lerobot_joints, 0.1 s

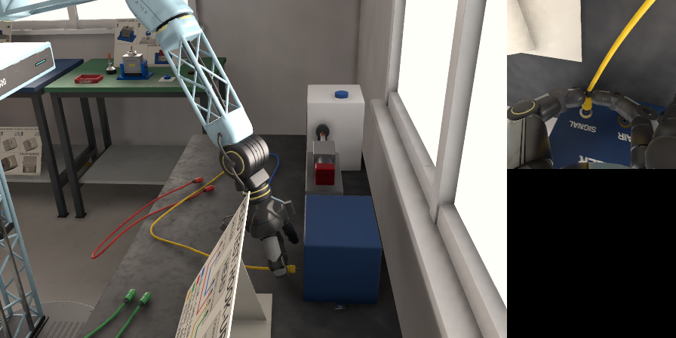R joints 12 73 -9 77 15 12 -121, 872 -276 48, 30 -17 -94, -3 98 -18, 7, tips 0 -21 157, 30 130 152, 0 9 159, -30 125 157. Torso joints 769. Camera 910 -1201 749, -10 90 -43, 100 9 -4
{"j1.pos": 12.0, "j2.pos": 72.6, "j3.pos": -8.8, "j4.pos": 76.8, "j5.pos": 15.3, "j6.pos": 11.5, "j7.pos": -120.8, "grip.pos": 4, "thumb_x.pos": 0.0, "thumb_y.pos": -20.8, "thumb_z.pos": 156.6, "index_x.pos": 30.3, "index_y.pos": 130.1, "index_z.pos": 151.6, "middle_x.pos": 0.0, "middle_y.pos": 9.3, "middle_z.pos": 159.0, "ring_x.pos": -30.3, "ring_y.pos": 125.2, "ring_z.pos": 156.5, "t1.pos": 769.4}

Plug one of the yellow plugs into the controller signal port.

{"j1.pos": 11.8, "j2.pos": 72.9, "j3.pos": -9.0, "j4.pos": 76.1, "j5.pos": 15.2, "j6.pos": 11.9, "j7.pos": -120.6, "grip.pos": 0, "thumb_x.pos": 0.0, "thumb_y.pos": -2.0, "thumb_z.pos": 146.0, "index_x.pos": 30.3, "index_y.pos": 130.7, "index_z.pos": 151.0, "middle_x.pos": 0.0, "middle_y.pos": -19.3, "middle_z.pos": 138.1, "ring_x.pos": -30.3, "ring_y.pos": 125.6, "ring_z.pos": 156.4, "t1.pos": 769.4}
